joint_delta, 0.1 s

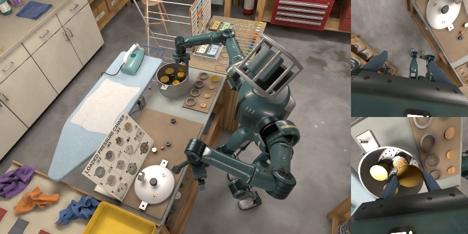R joints 81 102 -83 92 -88 88 -55, 301 -603 196, 0 1 -100, -71 70 0, 64. L joints 139 49 -116 91 -59 102 -142, 440 288 422, 0 0 -100, 0 -100 0, 110. Torso joints 387. Base. Camera 527 724 1409, -5 -61 -79, -97 23 -11

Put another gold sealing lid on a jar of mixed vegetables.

R488468503421493494528496 B500500500
